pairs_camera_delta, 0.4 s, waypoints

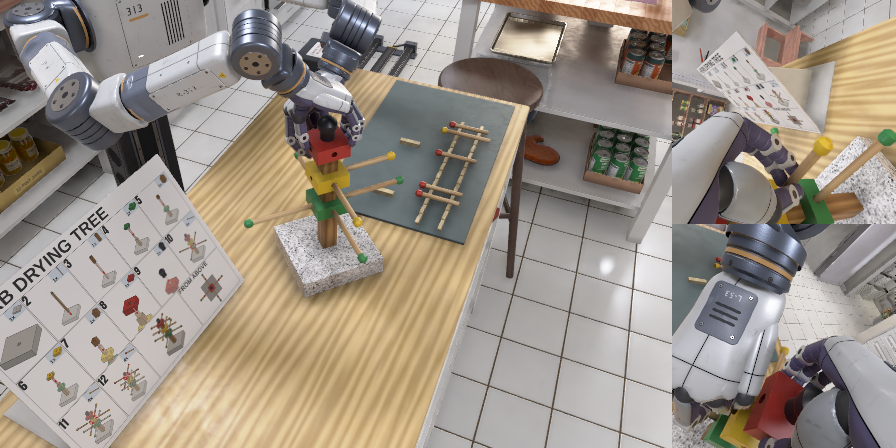R -19 -144 989, 0 71 70, 92 -28 29, 52, tips 13 13 124, 21 81 125, 4 79 125, -13 81 122, -28 76 109. L -43 -135 1074, 14 90 41, 93 -26 26, 3, tips 18 -38 124, 25 -56 126, 7 -56 124, -10 -43 56, -22 -42 51. Base. Camera 882, 1 -71 -70

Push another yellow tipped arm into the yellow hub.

R: position x=+0 y=+0 z=+3 rotation rx=+0.2 ry=-0.3 rz=-0.1 grip=-15 thumb thumb_x=+7 thumb_y=+36 thumb_z=-9 index index_x=+0 index_y=-20 index_z=-4 middle middle_x=+0 middle_y=-10 middle_z=-2 ring ring_x=+1 ring_y=-6 ring_z=-1 little little_x=+1 little_y=-1 little_z=+0 | L: position x=+4 y=+5 z=-4 rotation rx=-0.3 ry=-0.1 rz=-0.3 grip=-3 thumb thumb_x=-2 thumb_y=-22 thumb_z=-9 index index_x=-4 index_y=+15 index_z=-7 middle middle_x=-2 middle_y=+9 middle_z=-4 ring ring_x=+0 ring_y=+1 ring_z=+0 little little_x=+0 little_y=+0 little_z=+0 | base forward=+0 left=+0 turn_left=+0.0
